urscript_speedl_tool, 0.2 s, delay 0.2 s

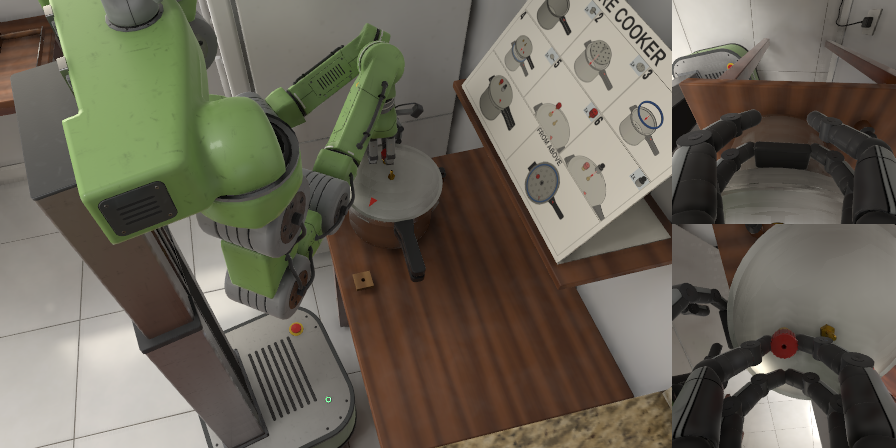R 50 938 842, 0 100 0, 11 0 -99, 17, tips 18 -16 146, 18 17 146, -18 6 142, -18 -4 142. L 51 1010 939, 5 97 -25, 98 0 22, 43, tips 18 30 147, 18 -30 147, -18 -35 147, -18 34 147. Base. Camera 1911, -4 82 57, 100 5 0

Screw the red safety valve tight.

speedl(in_tool([0.009, -0.039, 0.001, 0.03, 0.01, 2.17]), a=5) # right
rq_move(252) # right
set_thumb([0.000, 0.000, 0.000]) # right
set_index([0.000, 0.000, 0.000]) # right
set_middle([0.000, 0.000, 0.000]) # right
set_ring([0.000, 0.000, 0.000]) # right
speedl(in_tool([0.000, 0.000, 0.000, 0.00, 0.00, 0.00]), a=5) # left
rq_move(166) # left
set_thumb([0.000, 0.000, 0.000]) # left
set_index([0.000, 0.000, 0.000]) # left
set_middle([0.000, 0.000, 0.000]) # left
set_ring([0.000, 0.000, 0.000]) # left
set_base([0.000, 0.000, 0.00])
